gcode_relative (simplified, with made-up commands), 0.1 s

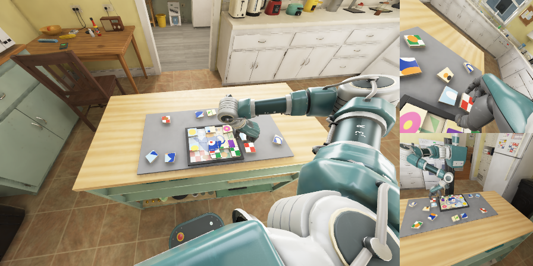R 379 -344 58, -2 -5 -100, -33 -94 5, 33, tips 15 13 125, 15 80 125, 7 44 73, -10 41 63, -22 39 56. Base. Camera 121 -29 578, 55 -19 -81, -33 -94 0

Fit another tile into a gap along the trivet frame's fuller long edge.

G91 G1 X10.0 Y-18.6 Z-1.6 A0.7 B-0.3 C-2.1 S33.9
M100 (ring) 0.0 -0.3 1.4
